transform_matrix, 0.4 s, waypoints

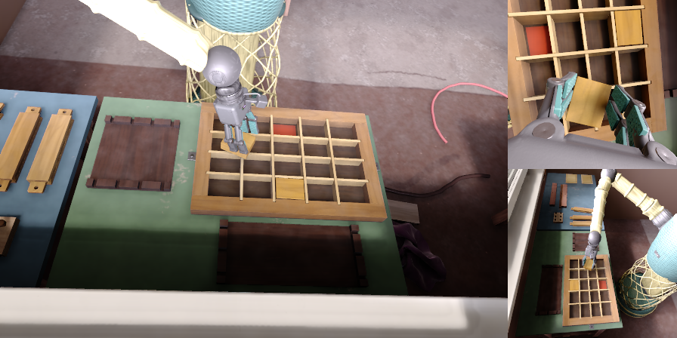R 675 -111 100, 18 26 -95, 81 -58 0, 63. Camera 1185 -270 836, -48 19 -86, 21 97 10
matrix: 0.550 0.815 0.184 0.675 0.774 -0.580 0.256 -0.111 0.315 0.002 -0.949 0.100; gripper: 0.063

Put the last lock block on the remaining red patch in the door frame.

matrix: 0.283 0.954 0.099 0.621 0.902 -0.300 0.310 0.021 0.325 0.001 -0.946 0.095; gripper: 0.055
